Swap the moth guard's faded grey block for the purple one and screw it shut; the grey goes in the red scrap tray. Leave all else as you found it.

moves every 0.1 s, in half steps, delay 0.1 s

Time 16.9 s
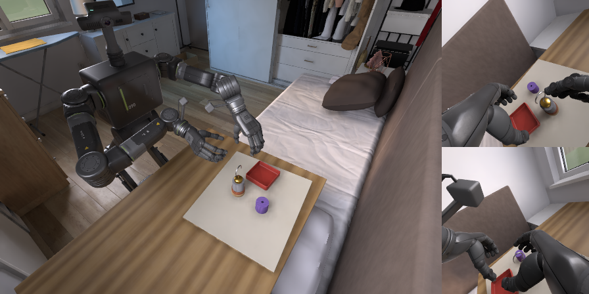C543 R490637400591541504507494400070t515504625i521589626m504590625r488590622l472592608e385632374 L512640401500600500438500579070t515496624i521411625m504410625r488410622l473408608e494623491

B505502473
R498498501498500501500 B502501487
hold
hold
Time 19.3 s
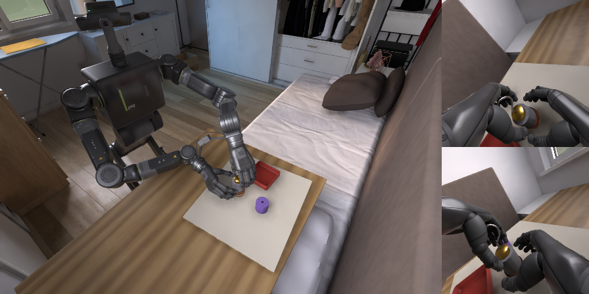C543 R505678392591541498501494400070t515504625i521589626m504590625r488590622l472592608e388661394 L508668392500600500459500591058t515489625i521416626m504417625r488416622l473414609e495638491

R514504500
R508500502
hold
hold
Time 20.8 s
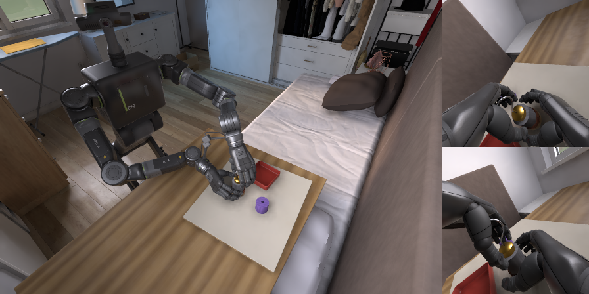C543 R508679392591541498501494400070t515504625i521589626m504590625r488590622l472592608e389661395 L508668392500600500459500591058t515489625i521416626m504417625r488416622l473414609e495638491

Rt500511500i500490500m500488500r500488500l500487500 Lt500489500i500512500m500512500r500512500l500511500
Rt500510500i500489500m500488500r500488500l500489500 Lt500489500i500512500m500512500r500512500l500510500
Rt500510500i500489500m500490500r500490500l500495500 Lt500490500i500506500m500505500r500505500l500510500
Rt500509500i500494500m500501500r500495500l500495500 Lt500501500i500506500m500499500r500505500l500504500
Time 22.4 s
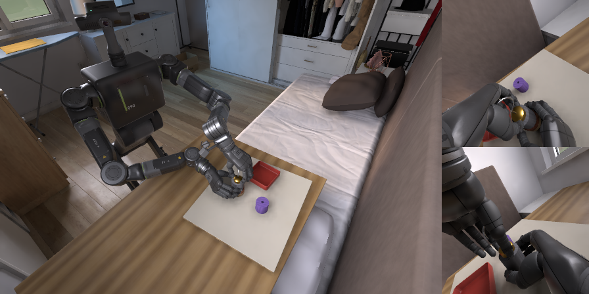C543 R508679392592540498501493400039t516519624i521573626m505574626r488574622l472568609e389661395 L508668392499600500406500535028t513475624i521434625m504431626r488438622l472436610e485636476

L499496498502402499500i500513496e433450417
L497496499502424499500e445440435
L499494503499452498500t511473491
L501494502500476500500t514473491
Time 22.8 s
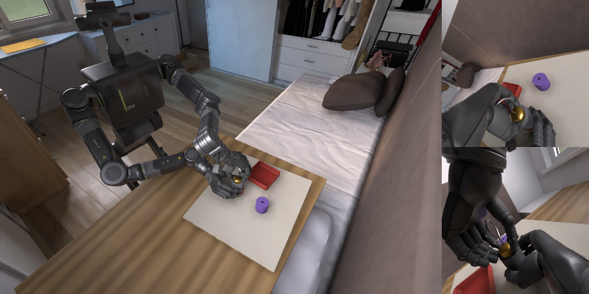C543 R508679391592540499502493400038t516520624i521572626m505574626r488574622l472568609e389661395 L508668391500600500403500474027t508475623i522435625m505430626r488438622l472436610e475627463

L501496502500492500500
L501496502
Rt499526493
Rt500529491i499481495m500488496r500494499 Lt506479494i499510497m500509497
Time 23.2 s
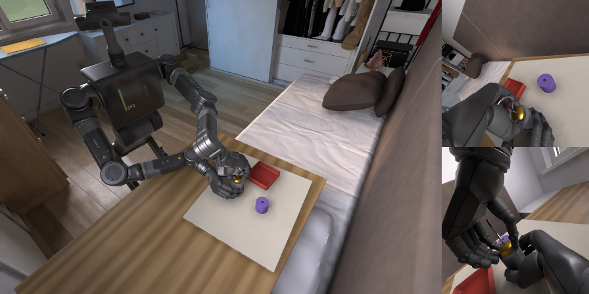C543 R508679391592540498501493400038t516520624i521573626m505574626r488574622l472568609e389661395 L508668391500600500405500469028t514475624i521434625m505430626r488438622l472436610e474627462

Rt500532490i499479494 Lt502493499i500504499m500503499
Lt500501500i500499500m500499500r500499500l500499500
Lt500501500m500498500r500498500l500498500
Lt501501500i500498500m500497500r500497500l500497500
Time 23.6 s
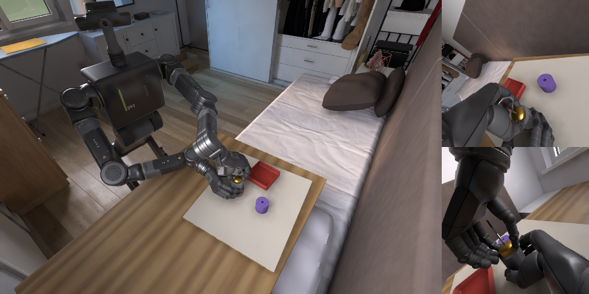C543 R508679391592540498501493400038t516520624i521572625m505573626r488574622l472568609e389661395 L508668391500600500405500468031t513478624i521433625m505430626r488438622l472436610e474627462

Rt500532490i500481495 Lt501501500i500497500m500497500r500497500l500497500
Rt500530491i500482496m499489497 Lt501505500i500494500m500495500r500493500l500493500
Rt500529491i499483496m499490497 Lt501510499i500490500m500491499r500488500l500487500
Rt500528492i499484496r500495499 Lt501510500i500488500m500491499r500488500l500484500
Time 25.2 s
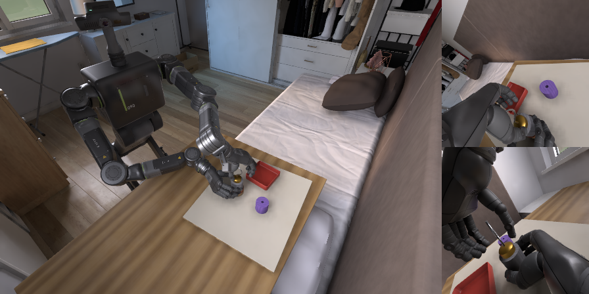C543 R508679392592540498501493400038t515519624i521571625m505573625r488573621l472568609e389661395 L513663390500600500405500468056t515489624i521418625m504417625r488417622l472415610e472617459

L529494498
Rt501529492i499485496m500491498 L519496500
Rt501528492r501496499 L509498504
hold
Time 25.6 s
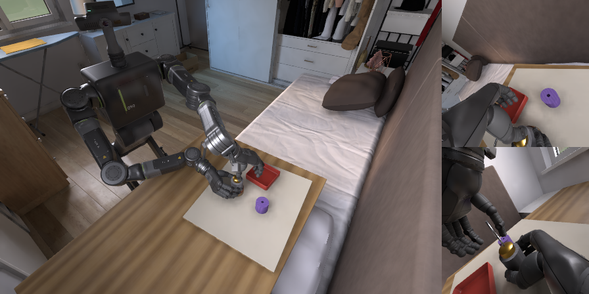C543 R508679392592540498501493400038t515519624i521571625m504573625r487573621l472568609e389661395 L518662389500600500405500468056t515489624i521418625m504417625r488417622l472415610e469615457

hold
L498498501
hold
hold
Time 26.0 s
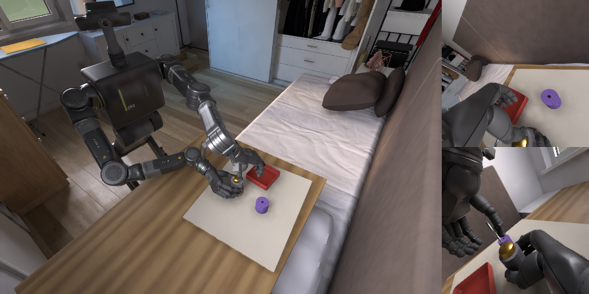C543 R508679392592540498501493400038t515519624i521571625m505573625r488573621l472568609e389661395 L519662389500600500405500468056t515489624i521418625m504417625r488417622l472415610e469615457

hold
L511498510500506500500
L522498519500512500500
L523498533500518500500e579508562
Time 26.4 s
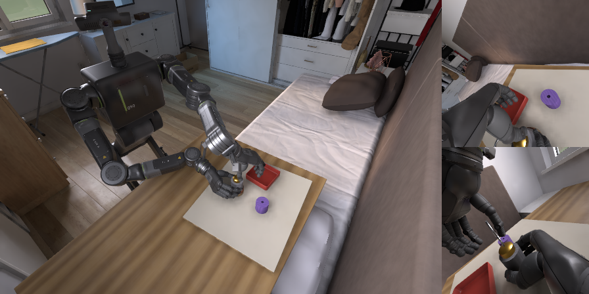C543 R508679392592540498501493400038t515519624i521571625m505573625r488573621l472568609e389661395 L520662390500600500404500471056t515489624i521418625m504417625r488417622l472415610e474616460

L515498543500522500500e586508576
L494500544500526500500e578510576
L473500536499526503500
L453498515499526503500
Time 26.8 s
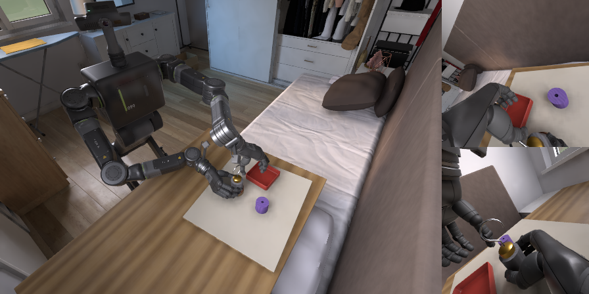C543 R508679392592540498501493400038t515519624i521571625m505573625r488573621l472568609e389661395 L522662396501600500401501484056t516489624i521418625m504417625r488417622l472415610e486617472

L447498491501526502500
L454498465500526500500t499501500
L470498448500526500500
L494496442500526500500
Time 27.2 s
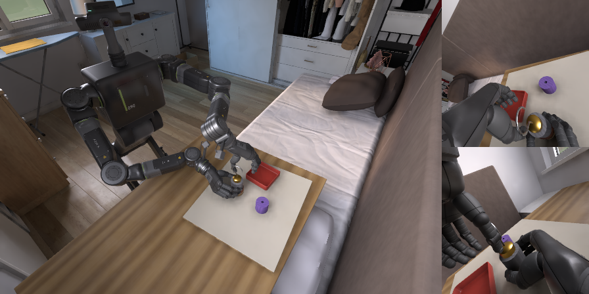C543 R508679392592540498501493400038t516519624i521571625m505573625r488573621l472568609e389661395 L512662394500600500400500505055t514488624i521418625m504417625r488417622l472415610e488619474

L517496444500526500500t501501500
L537496460499524498500
Rt499529492i500483496m499490497 L546496483499524498500t502500500
L546496509499524498500t502499500
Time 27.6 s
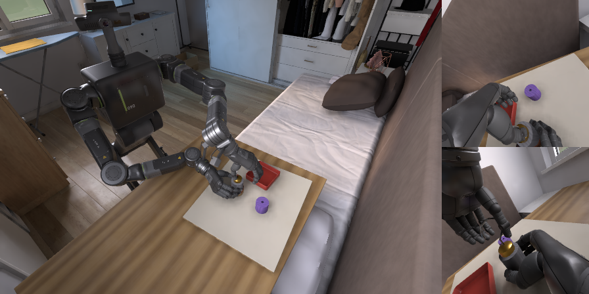C543 R508679392592540498501493400038t516519624i521572625m505573625r488573621l472568609e389661395 L516662384500600500403500523058t514491624i521418625m504417625r488417622l472415610e485618470

L537498529498524501500t501498500
L514500541498524501500t500497500
L491500546500526500500t499497500
Rt501529492i499485496m500491497r500497500 L466498536500526500500t498498500
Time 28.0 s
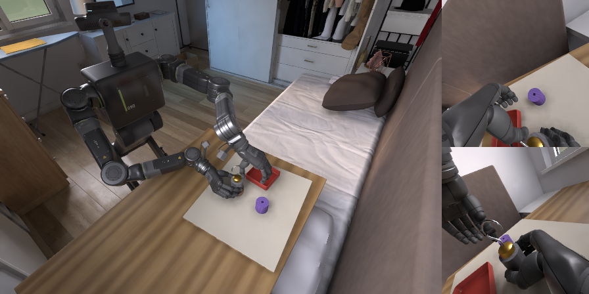C543 R508679392592540498501493400038t515519624i522571625m504572625r488573621l472568609e389661395 L522662390500600500408500539056t517488624i521418625m504417625r488417622l472415610e493620481

L450498518500526500500t497500500
L443498491500526500500
L449498468500526500500t499502500
L465498449501524502500
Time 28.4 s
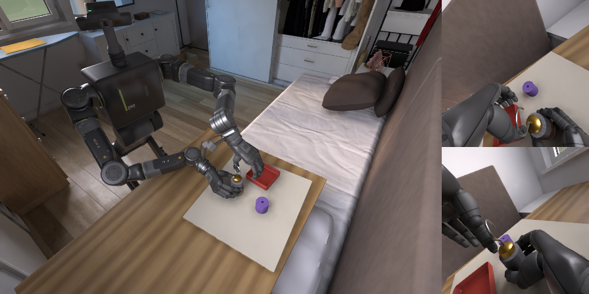C543 R508679392592540498501493400038t516519624i522571625m505573625r488573621l472568609e389662395 L513662391501600500417501556054t514487624i521418625m504417625r488417622l472415610e495621484

L487498442500524500500t501502500
L512496448500524500500t502501500
Rt500530491i499484496r500496499 L530496462497524499500
L541496486497524499500t502499500
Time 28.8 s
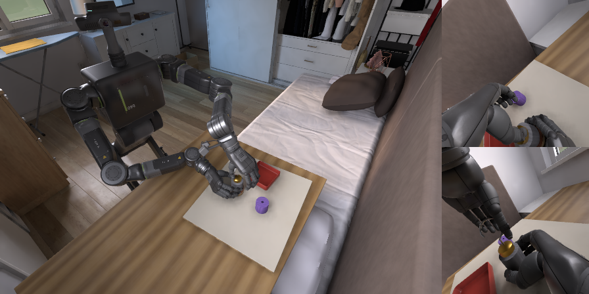C543 R508679392592540498501493400038t516519624i522571625m505573625r488573621l472568609e389661395 L511662381500600501428500570058t514491624i521418625m504417625r488417622l472415610e490620476

L541498509500526500500t501498500
L531498530500526500500
L510498543500526500500t499497500e535504551
L487498546500524500500t498498500
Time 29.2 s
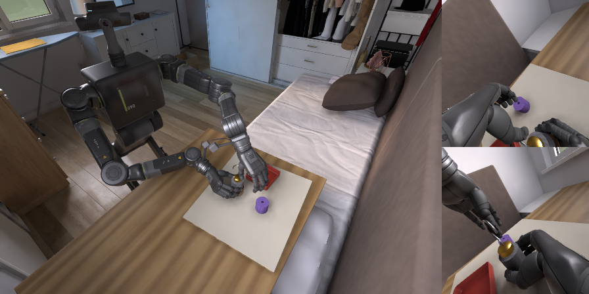C543 R508679392592540498501493400037t516519624i521571625m505572625r488573621l472568609e389661395 L518661382500600500442500581056t517489624i521418625m504417625r488417622l472415610e494621482

L464498541500524500500
L445498521498526501500t498501500
L440498498500526500500t499502500
L447498472501526502500
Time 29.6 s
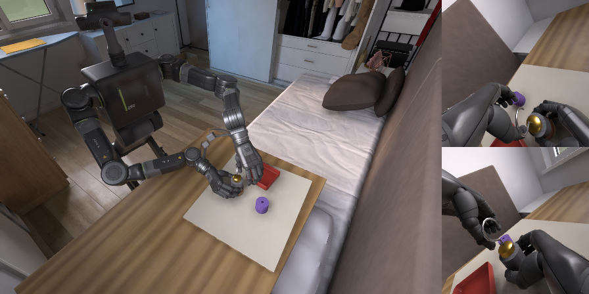C543 R508679392592540498501493400037t516519624i521571625m505573625r488573621l472568609e389661395 L512661389500600500455501589054t514486624i521418625m504417625r488417622l472415610e498622489

L460498455500526500500t501502500
L483498447500524500500t502501500
L507496451500524500500
L529496467500524500500t502498500
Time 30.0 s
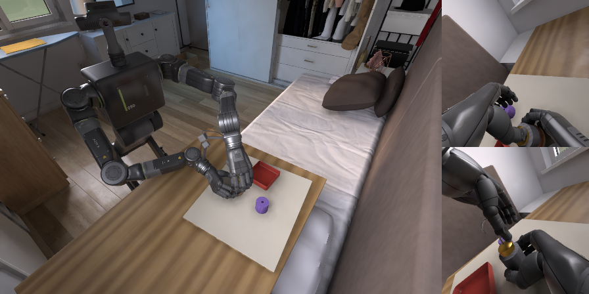C543 R508679392592540498501493400037t517520624i521571625m505573625r488573621l472568609e389661395 L505661380500600500474500597058t515491624i521418625m504417625r488417622l472415610e492622479

Rt499529492 L539498487500524500500
L537498514499524498500t500497500
L528498534497526499500
L510498550500526500500t498499500
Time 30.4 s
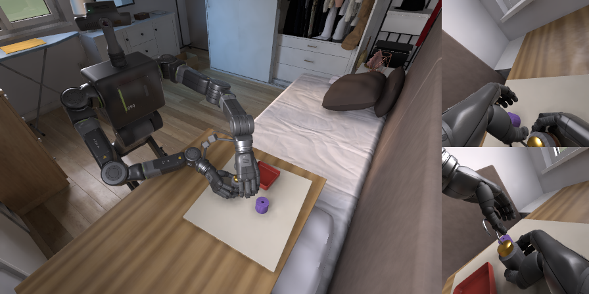C543 R508679392592540499501493400038t516519624i521571625m505573625r488573621l472568609e389661395 L512661378500600500492500600056t517488624i521418625m504417625r488417622l472415610e491622477

L487498555500526500500t497500500
Rt500528492i499485496m499491498 L461498543500526500500t498501500e528514544
L448498526500524500500e515508528
L447500505501522502500t500502500
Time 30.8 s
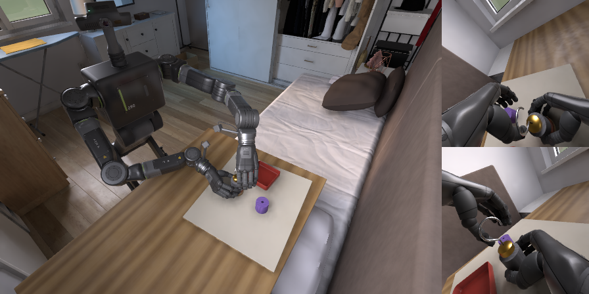C543 R508679392592540498501493400037t515519624i521571625m505573625r488573621l472568609e389661395 L508661387500600500510500599054t514487624i521418625m504417625r488417622l472415610e496624486

L457500492501516502500t501502500
L475498490500510500500t502501500
hold
L498496501500500500500t502499500
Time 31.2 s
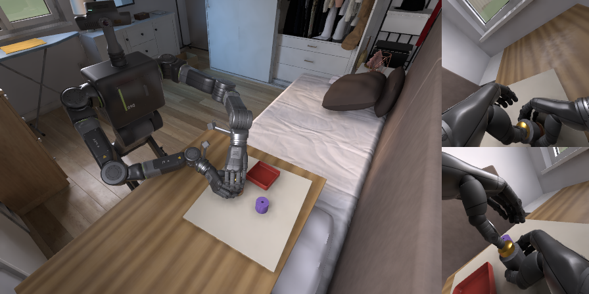C543 R508679392592540498501493400037t516519624i521571625m504572625r488573621l472568609e389661395 L501661386500600500520500598058t514490624i521418625m504417625r488417622l472415610e495625485

Lt502498500
hold
Lt501498500
L499498498t501497500
hold
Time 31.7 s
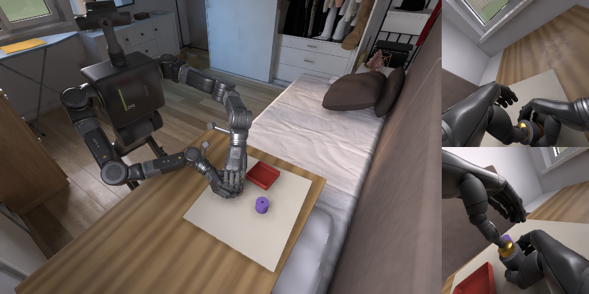C543 R508679392592540498501493400037t516519624i521571625m504572625r488573621l472568609e389661395 L501661386500600500520500598057t516490624i521418625m504417625r488417622l472415610e495625485

hold
hold
L500498507
R497506499 L502500518t500497500
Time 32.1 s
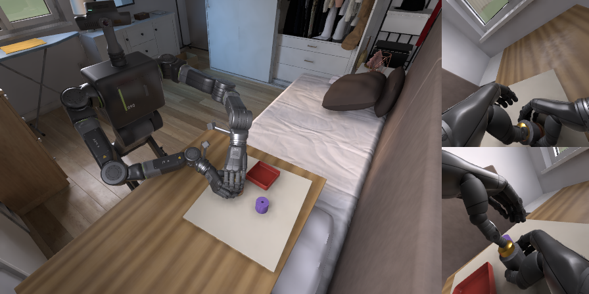C543 R508679392592540498501493400037t516519624i521571625m504572625r488573621l472568609e389661395 L501661387500600500520500598056t516489624i521418625m504417625r488417622l472415610e495625485

L510506527
R497504499 L519512530t499500500
L524520523t499501500
L521524511t499502500
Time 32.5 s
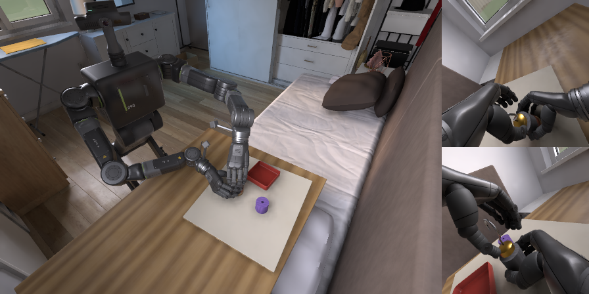C543 R508679392592540498501493400037t515519624i521571625m504572625r488573621l472568609e389661395 L505664392500600500520500598055t515487624i521418625m504417625r488417622l472415610e497627490

L511520503
L503514501
hold
hold
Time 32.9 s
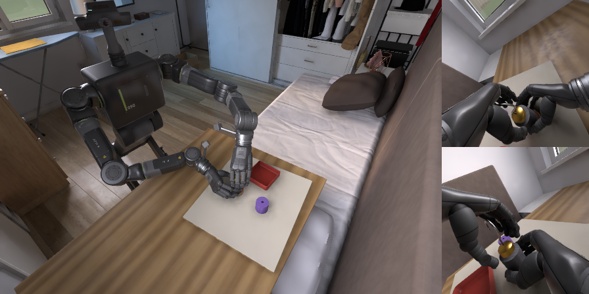C543 R508679392592540498501493400037t515519624i521571625m504572625r488573621l472568609e389661395 L507667392500600500520500598056t515489624i521418625m504417625r488417622l472415610e497629490

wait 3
Rt499526494i500486497m500492498r500497500 Lt500495500i500505500m500504500r500505500l500503499
Rt499524494i500487497 Lt500490500i500510500m500510500r500510500l500508499
Rt499523494i500488497 Lt500488500i500512500m500512500r500512500l500510500
Rt499522495m500493498 Lt500489500i500512500m500512500r500512500l500513500
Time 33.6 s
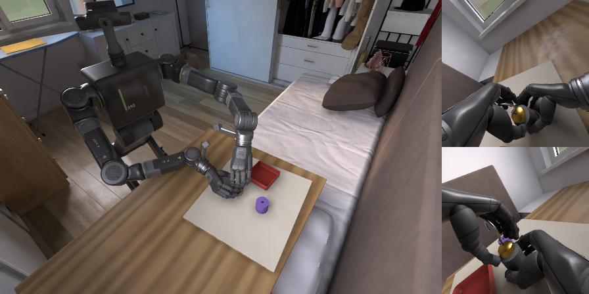C543 R508679392592540498501493400038t515519624i522571625m505573625r488574622l472568609e389661395 L507667392500600500520500598038t515480624i521427625m504426625r488426622l472423609e497629490

Rt499521495i499489497 Lt500491500i500505500m500505500r500505500l500506500
Lt500503500i500505500m500505500r500505500l500505500
Rt499520496 Lt500496499i500503499m500501500r500505500l500505500
Lt501488497i500507498m500502499
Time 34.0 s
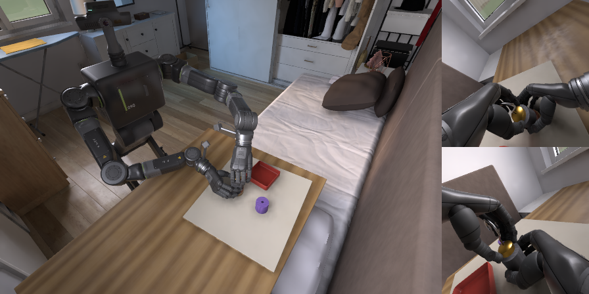C543 R508679392592540498501493400038t515519624i521571625m505573625r488573622l472568609e389661395 L507667392500600500520500598030t515478625i521433626m504434625r488435622l472432609e497629490

Ri500490498 Lt502481495i499508497m501503498
Li499508498
L497498499500494500500t501483496i499510498m500504499r500502500l500502500
L497500502500480500500i500511497
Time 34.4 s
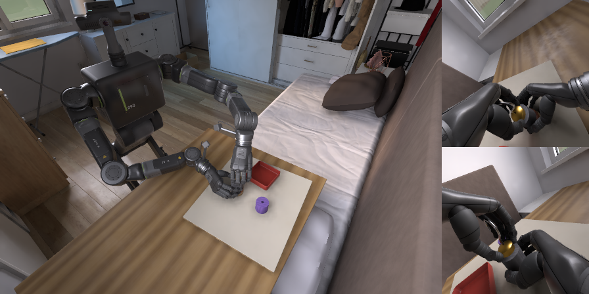C543 R508679392592540498501494400038t515519624i521571625m505573625r488573622l472568609e389661395 L507667392500600500519500598027t515475624i521433625m504434625r488438622l472436609e497629490

L497500502500460500500t502482496i500512497
L498500501500436500500t503481495
L498500501500416500500
L497500499502404499500m501505499
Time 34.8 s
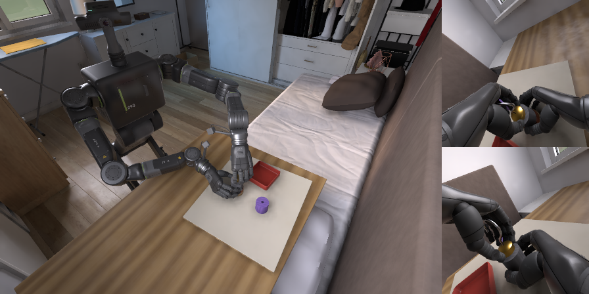C543 R508679392592540498501493400038t515519624i521571625m505572625r488573622l472568609e389661395 L507667393500600500478500598026t514475624i522433625m504434625r488439622l472437609e499629494

L499500498501398502500
L499500498500394500500
L499502498502388499500
L499500498502384499500
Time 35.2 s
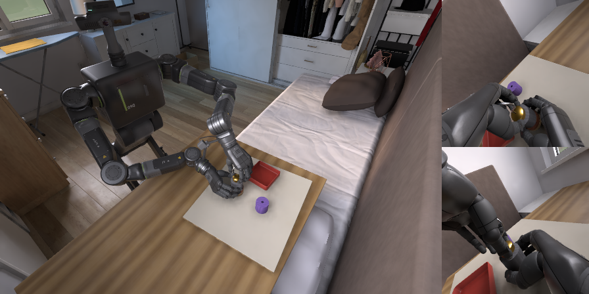C543 R508679392592540498501493400038t515519624i521571625m505573625r488573622l472568609e389661395 L507667392500600499418500557026t515475624i522434625m504434625r488439622l472437609e494629485

L499500498503384501500
L500500500503390501500e425482408
L498502501503400501500e423468411
L497500502502430499500e442464437
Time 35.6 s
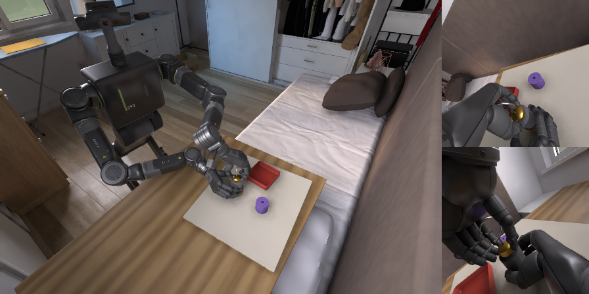C543 R508679392592540498501494400038t515519624i521571625m505573625r488573622l472568609e389661395 L507667392500600500401500484026t514475624i522434625m504434625r488439622l472437609e481625467

R498502501 L497496502502464499500
R498500501t500520496 L499490503t505482495m500505498
R499498503 L499484503e500480500
L499474503e504470500
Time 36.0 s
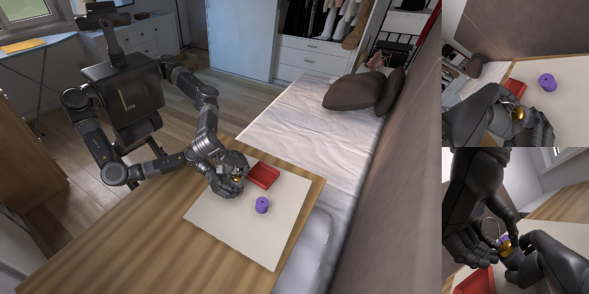C543 R508679392592540498501494400038t515519624i521571625m505572625r488573622l472568609e389661395 L507666392500600500405500469026t516474624i522433626m504434625r488439622l472437609e477621463

R497498502 L498464501e502464499
L497464502e501468502
R498498501 L497468502t501482495i498513496e500474500
L499478503e499484498
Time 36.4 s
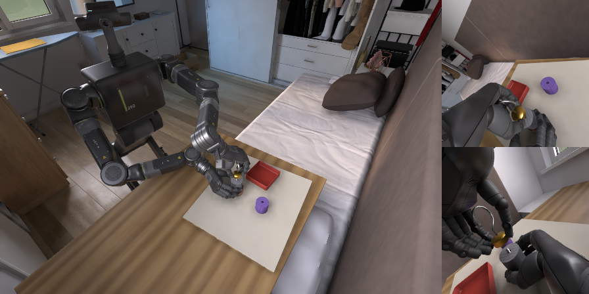C543 R507679392592540498501494400038t515519624i521571625m505572625r488573622l472568609e389661395 L507660392500600500405500469026t517474624i522433626m504434625r488439622l472437609e478616463

Rt501518496i499491498m499494498
Rt501520496i499490498
hold
R498498501m500494499 Lt500482495
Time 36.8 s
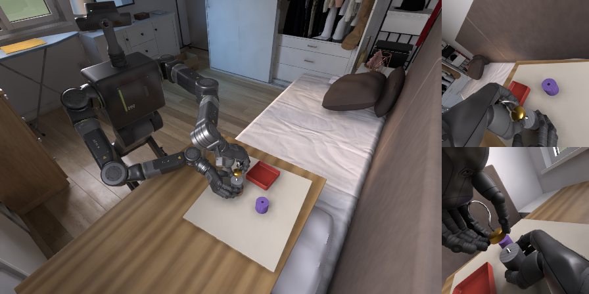C543 R508679392592540498501494400038t515519624i521571625m504572625r488573622l472568609e389661395 L507658392500600500405500469026t517474624i521433626m504434625r488439622l472437609e478613463

hold
hold
L498498504
hold
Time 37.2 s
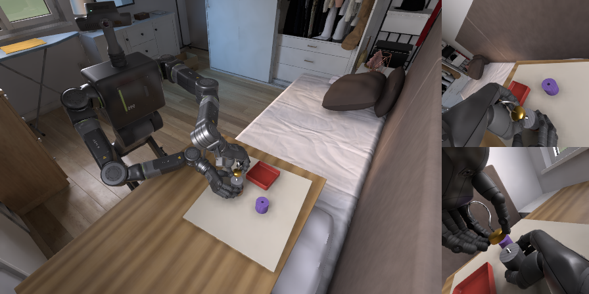C543 R507679392592540498501494400038t515519624i521571625m504573626r488573622l472568609e389661395 L507658392500600500405500469026t516474624i521433626m504434625r488439622l472437609e478613463

hold
Rt501519496 L499496503
R493496504t500509498i500495499m500497499r500498500 L502488503
R488494507t500499500i500501500m500501500r500501500 L506474506e502480503
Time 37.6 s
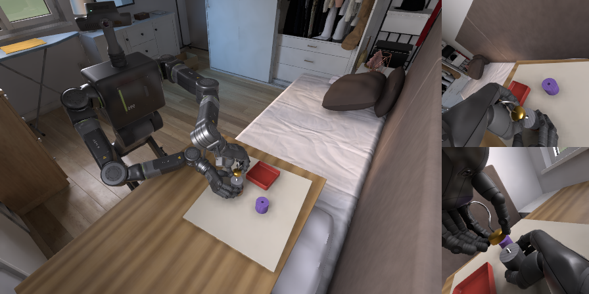C543 R507679392591540498501494400039t515518624i521571625m504573626r487573622l472568609e389662395 L507658392500600500405500469026t516474624i521433626m504434625r488439622l472437609e478613464

R488494507l500501500 L515452509t500483495i500513496e504462507
R494494506t500499500i500502500m500502500r500502500l500502500 L526436515e507456512
R499494503499502503500t500499500i500502500m500502500r500502500l500503500 L541426519
R500494504499504506500t500497500i500503500m500503500r500504500l500504500 L551422525
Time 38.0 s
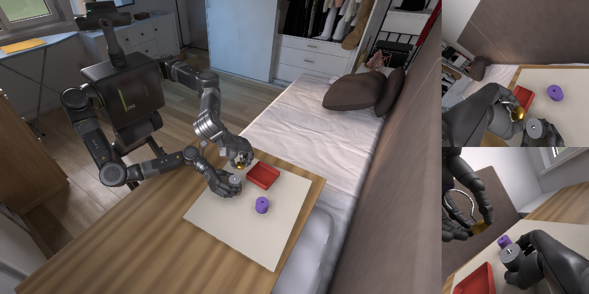C543 R506678393591541498501494400043t515516624i521574625m504575626r487575622l472570609e388662395 L512647395500600500405500469026t515475624i522434625m504434625r488439622l472437609e480605466

R500490504499508513500t500492500i500509500m500508500r500508500l501511500 L563420529498500501500
R499488503497512518500t500489500i500514500m500513500r500512500l500517500e528482504 L567426531
R502484503498516523500t500492500l501514500e539476509 L564434531
R502484503497518525500 L555446527
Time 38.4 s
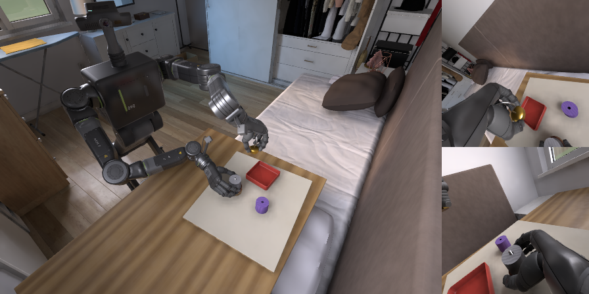C543 R506677393585551490494492401066t515506624i521587625m504587626r487587622l472587610e393659396 L526632400499600500405499469026t515475624i522434625m504434625r488439622l472437609e482598468

R502482503497518525500l500503499 L541458519
R500482504495518527500 L525472513
R500484504497516525500 L509486506
R500486504499514522500
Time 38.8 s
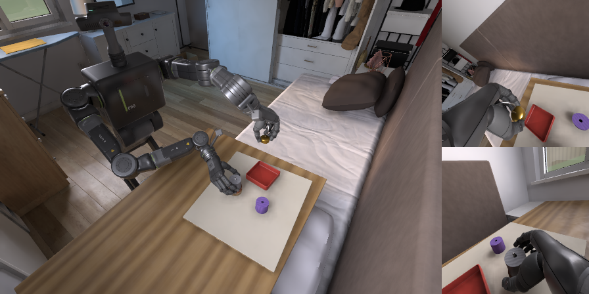C543 R506675393573565479483488402069t515505624i521588625m504589626r487588622l473587610e402654401 L532626403499600500405499469026t515475624i522434625m504434625r488439622l472437609e481594468

R499490503500510514500e527476514
R498494501498506508500e520478506
R497494499498504504500
hold
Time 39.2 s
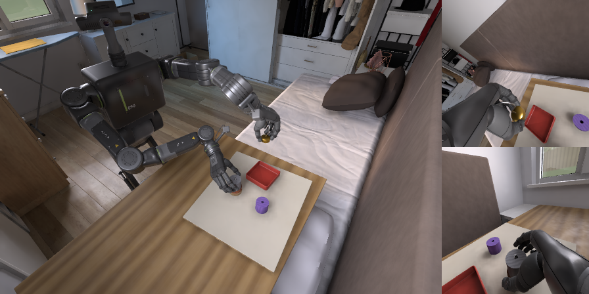C543 R506674393566570475479485403069t515505624i521588625m504589626r487588622l473587610e406650402 L532626403500600500405499469026t515475624i522434625m504434625r488439622l472437609e481594468

L497496502
hold
Lt503482496m500505498
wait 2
L496498500
